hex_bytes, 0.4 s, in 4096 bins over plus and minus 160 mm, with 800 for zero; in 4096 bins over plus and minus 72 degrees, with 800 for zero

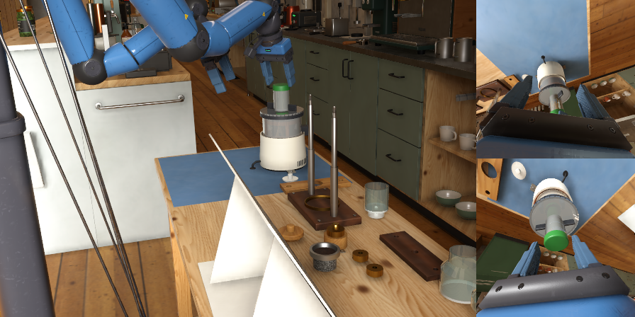R 108 265 1556, 19 94 29, -82 -1 58, 62. L -51 264 1567, 32 94 12, 26 -21 94, 88. Base. Camera 524, -2 30 95, 100 5 0

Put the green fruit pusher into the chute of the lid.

9F65F65F783E79A87314880080080080080080010B800800800
